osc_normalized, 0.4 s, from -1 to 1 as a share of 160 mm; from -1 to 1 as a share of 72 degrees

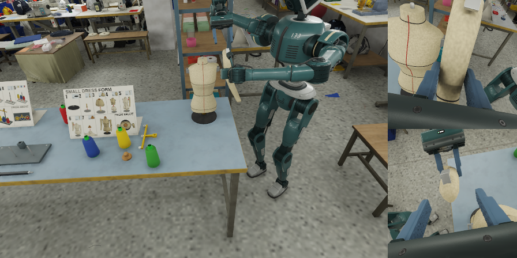R 429 -130 507, 27 59 -76, 90 -43 -1, 70. L 469 -34 385, -41 -84 -36, -90 44 -1, 37. Base. Camera 1162 817 906, -37 -68 -63, -85 52 -5

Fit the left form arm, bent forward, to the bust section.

[0.004, 0.011, -0.012, 0.000, 0.000, 0.000, -0.28, 0.023, -0.009, 0.017, -0.005, 0.005, 0.026, 0.51, 0.000, 0.000, 0.000]
